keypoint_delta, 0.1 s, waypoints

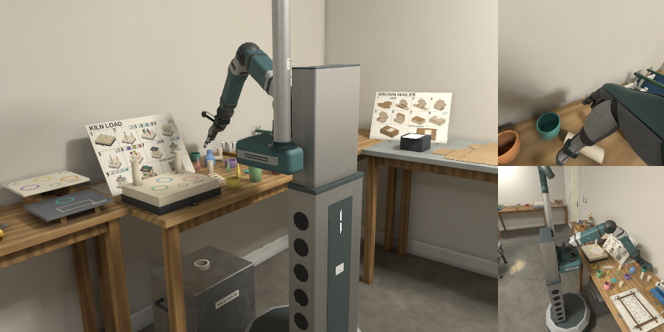R -219 433 2119, -50 87 6, 11 0 99, 68, tips 15 -9 124, 15 103 124, 6 43 75. Base. Camera 1326, -1 25 97, 100 3 0

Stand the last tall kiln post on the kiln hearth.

R500512499500499502500498502t500500500i500500500m500500500
